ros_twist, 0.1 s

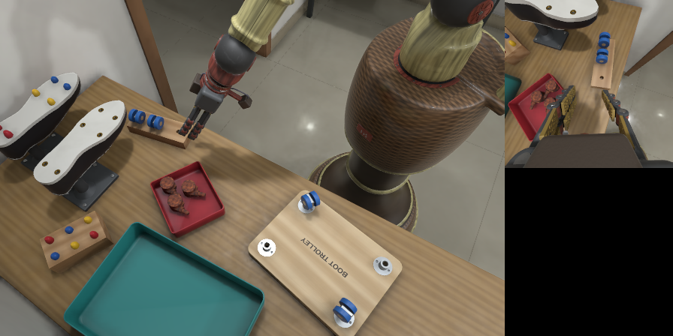R 638 -230 149, 36 -32 -88, -69 -73 -1, 56. Base. Camera 807 353 881, -26 -44 -86, -83 55 -3

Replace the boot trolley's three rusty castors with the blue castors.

twist: {linear: {x: 0.099, y: -0.205, z: -0.028}, angular: {x: 0.05, y: 0.01, z: -0.39}}
gripper: {position: 0.056}
cmd_vel: {linear: {x: 0.000, y: 0.000}, angular: {z: 0.00}}
